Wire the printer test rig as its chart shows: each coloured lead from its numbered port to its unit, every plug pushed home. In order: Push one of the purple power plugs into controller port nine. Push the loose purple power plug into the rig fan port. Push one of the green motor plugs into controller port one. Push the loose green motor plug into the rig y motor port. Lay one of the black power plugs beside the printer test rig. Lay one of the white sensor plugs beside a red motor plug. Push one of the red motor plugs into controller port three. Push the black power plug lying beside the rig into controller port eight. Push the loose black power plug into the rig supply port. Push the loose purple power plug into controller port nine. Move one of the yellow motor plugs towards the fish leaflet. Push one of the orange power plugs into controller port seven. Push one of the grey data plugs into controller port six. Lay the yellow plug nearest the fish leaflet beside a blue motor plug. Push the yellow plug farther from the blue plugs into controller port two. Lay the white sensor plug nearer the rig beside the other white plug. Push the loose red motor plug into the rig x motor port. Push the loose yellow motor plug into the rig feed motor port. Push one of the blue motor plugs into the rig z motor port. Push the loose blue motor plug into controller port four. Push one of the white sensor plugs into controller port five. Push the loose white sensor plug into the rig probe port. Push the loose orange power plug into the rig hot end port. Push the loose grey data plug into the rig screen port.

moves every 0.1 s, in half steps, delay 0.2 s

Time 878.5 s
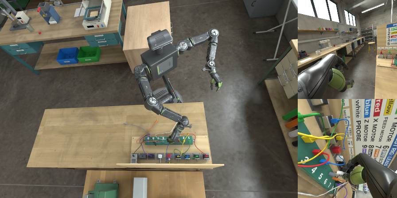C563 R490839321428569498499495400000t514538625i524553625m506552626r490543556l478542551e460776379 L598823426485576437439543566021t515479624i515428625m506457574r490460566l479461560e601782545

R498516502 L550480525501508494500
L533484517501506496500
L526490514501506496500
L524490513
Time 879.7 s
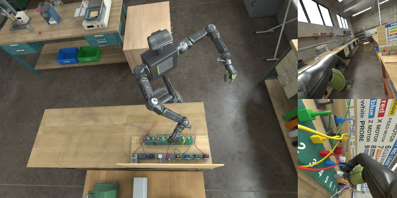C563 R490844321427568495499491400001t514538625i524554626m506553625r490543556l478542551e462781380 L624815438483578440452547575021t515479624i515428625m506457574r490460566l479461560e596777555

hold
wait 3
L496496499
hold
hold
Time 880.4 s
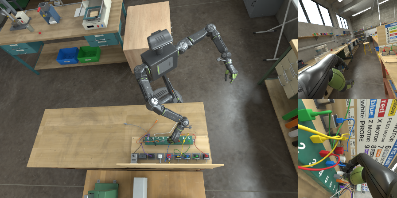C563 R490844321427568495499491400001t514538625i524554626m506553625r490543556l478542551e462781380 L624815438483578440453547575021t515479624i515428625m506457574r490460566l479461560e596777555

hold
R492508498500500488500
R491514496502500480500
R491510496501500486500
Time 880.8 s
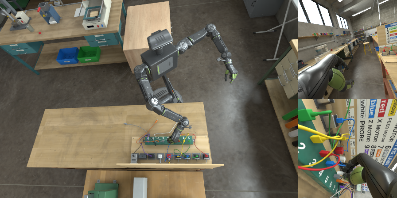C563 R490844321427568495499491400001t514538625i524554626m506553625r490543556l478542551e461781379 L624815438483578440453547575021t515479624i515428625m506457574r490460566l479461560e596777555

hold
hold
L498498502
hold
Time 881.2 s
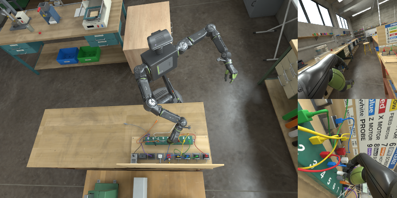C563 R490846320433574495499492400001t514538625i524554626m506553625r490543556l478542551e458781378 L624815438483578440453547575021t515479624i515428625m506457574r490460566l479461560e596777555

R498502502498500500500
R498504502496500501500
R498508502
R498508502
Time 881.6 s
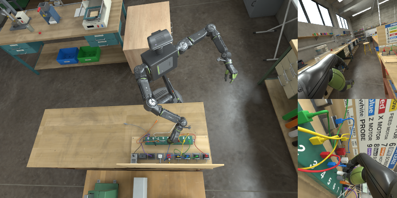C563 R490847320433574494499491400001t514538625i524554626m506553625r490543556l478542551e458781378 L624815438483578440453547575021t515479624i515428625m506457574r490460566l479461560e596777555

R497510504
R497510505
R497508505t502514495m499493497
Rt503516495i499492497
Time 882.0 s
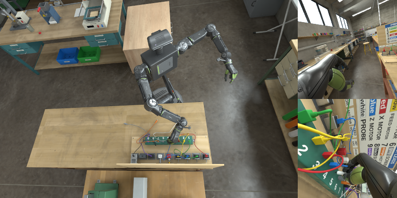C563 R490849321433574493499490401001t514538625i524554626m506553625r490543556l478542551e459783379 L624815438483578440453547575021t515479624i515428625m506457574r490460566l479461560e596777555

R496506501t503517494m499492497
hold
Rm500492496
hold
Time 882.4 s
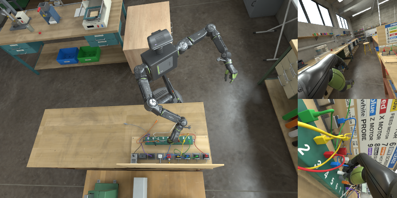C563 R490849321433574493499490401000t513538625i525553626m505553626r490543556l478542551e459783379 L624815438483578440453547575021t515479624i515428625m506457574r490460566l479461560e596777555

hold
R497510504t503518494i497492497
R497518504t503519493i497491497m499491496
R497524505
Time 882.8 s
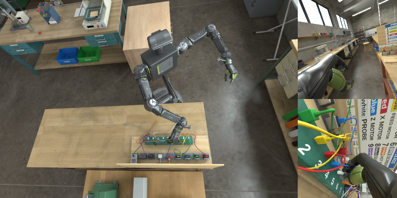C563 R490849321433574493499490401000t513538625i525553626m506553626r490543556l478542551e459784379 L624815438483578440453547575021t515479624i515428625m506457574r490460566l479461560e596777555

R495530505i498491496
R495534505
R493538505
R495530505
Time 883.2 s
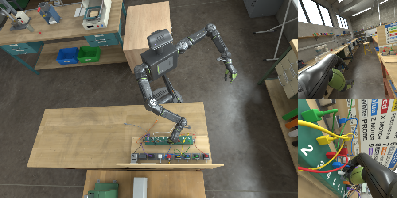C563 R490851321433574492499489401000t511539624i524552626m505553626r490543556l478542551e460785379 L624815438483578440453547575021t515479624i515428625m506457574r490460566l479461560e596777555

R495524505
R493512503
R494500501
R494494499e500488498
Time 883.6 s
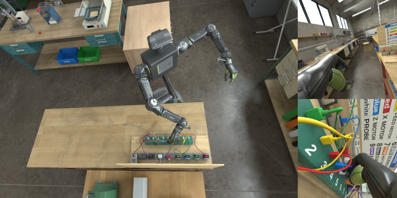C563 R490853321433573492499488401000t508541623i524551625m505555627r490543556l478542551e460786379 L624815438483578440453547575021t515479624i515428625m506457574r490460566l479461560e596777555

R495490497
R494490499
hold
R496492499
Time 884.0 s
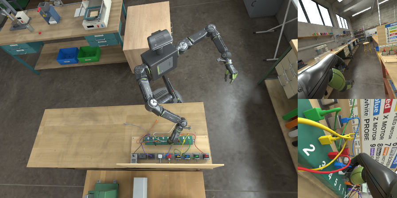C563 R490852321433574494499490400000t510541624i525551625m505555627r490543556l478542551e460785379 L624815438483579440453547575021t515479624i515428625m506457574r490460566l479461560e596777555

hold
Rm500489494 L494498501t500495500i500504500
R496496501t506510496i498498498m501494495r500499502l500499501 L483502492502498498500
R498500502t505496499i500507500m501504497r500498506l501499503 L470506486504498499500t500495500i500504500
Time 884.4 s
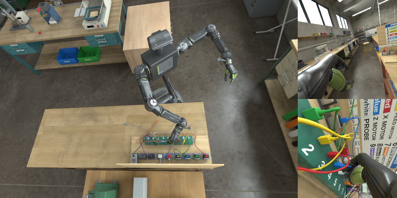C563 R490852320433574494499490400000t511541624i525551625m505555627r490543556l478542551e460784379 L624815438483578440453547575021t515479624i515428625m506457574r490460566l479461560e596777556

Rt504487501i499514501m501511499r500499506l501498507 L463508480506496499500t500496500i500504500
Rt504486501i500513501m500511499r500498508l500499505 L459510479506496499500t500499500i500502500
Rt502488501i499509500r500499505l500499503 L460510477504496499500t500494499i500507499m500500499r500500499l500499499
Rt501496500i500503500m500503500r500499503l500500502 L462508478504496499500t500499500i500502500m500500501r500500501l500499500
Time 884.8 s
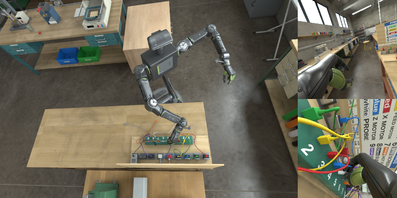C563 R490852320433574493499490401007t513536623i524558625m506559625r490541561l479540554e460784379 L620816435485580442452545575013t515473624i515432625m506457574r490460566l479461560e597777554

Rr500500501 L462508478504496499500t500494499i500506499m500500499r500500499l500500499
R500496502t500501500l500500502 L450512473506494499500t499500500i500501500m500499501r500500501l500500501
R502490502 L429520461511492498500t500502500i500499500
R506480501 L413524449513490497500t500503501
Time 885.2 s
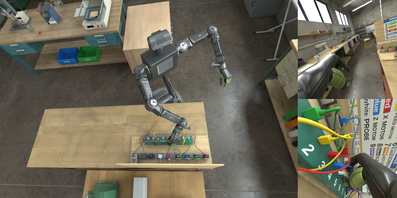C563 R490852320433574493499490401025t515526624i524567625m506567625r490540566l479539558e460785379 L612819430487582445450542576007t515469624i516437625m506457574r490460566l478461559e599779551

R510470500 L407526446513490499500e530534412
R515462499 L405528446515490499500e527540397
R514460501 L407526446515490497500e522546386
R512458502499496494500 L407530448515490499500e510548373
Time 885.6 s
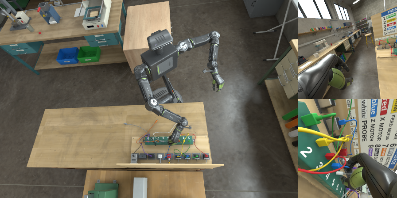C563 R492848321433574493499490401025t515527624i524567625m506567625r490540566l478539559e461783379 L595825421491587452446536576010t515471624i516436625m506456574r490460566l478461560e604785538

R507456504495488483500 L407528446515492499500
R500454502492484472500 L405526446515492497500
R491454504490482467500 L405526447515492497500
R484456507493480466500 L405528447515492499500e459532365
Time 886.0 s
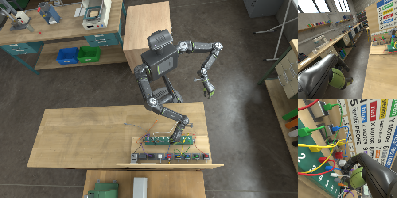C563 R496839320440579488504488401025t515527624i524567625m506567625r490540566l478539559e454775377 L573832408495592462440528575010t515471624i516436625m506456574r490460566l478461560e606797504

R477462512495480466500 L407530448516492499500e446526368
R468468516494480468500 L409528446515492499500e434524376
R463474519494480468500 L407528446515492499500e428512383
R461478520496478469500 L409528446515492499500e420504392
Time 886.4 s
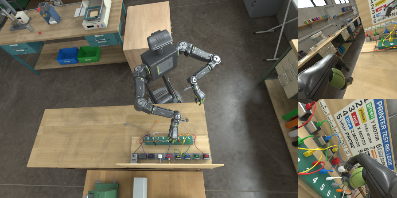C563 R493832321460589477513481403025t515527624i524567625m506567625r490540566l478539559e438769375 L556838398497596471436521574010t515471624i516436625m506456574r490460566l478461560e598802483

R459478520498478469500 L409526448515492499500e412506402
R459480522498478469500 L409528448515492499500e407510415
R461480522498478469500 L411528449514494501500e399508424
R463478521500476469500 L411530449516494501500e395504433
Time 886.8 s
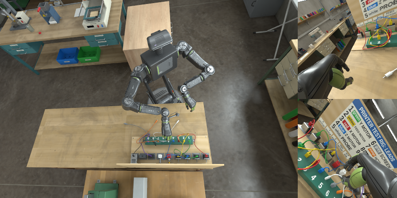C563 R485827325490595469524472407025t515527624i524567625m506567625r490540566l478539559e408770381 L534845385500599483432512572010t515471624i516436625m506456574r490460566l478461560e576805455

R463480519500476469500 L414534450516494501500e392494439
R461482519500476469500 L429540459512494500500e403496455
R461482520502476470500 L458544475508496500500
R461482520502474472500 L484538490506498501500
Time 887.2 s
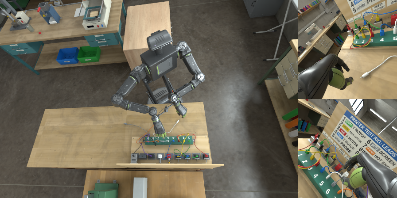C563 R478823329517594469533465412025t515527624i524567625m506567625r490540566l478539559e387774392 L515853374500600496428503569010t515471624i516436625m506456574r490460566l478461560e554805442

R463482519504474472500 L498520500
R468482518503476474500
R473486513503482478500
R478488510502486482500
